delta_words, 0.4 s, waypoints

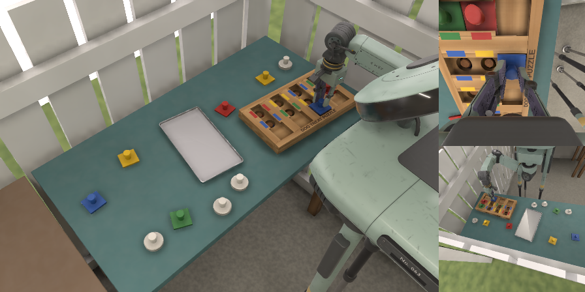R 347 916 945, 0 100 0, 58 0 -81, 22. Base. Camera 996, 0 78 63, 100 0 0

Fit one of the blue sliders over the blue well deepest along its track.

R left 2 down 14 away 3 tipaway 0 close 6 B500500500
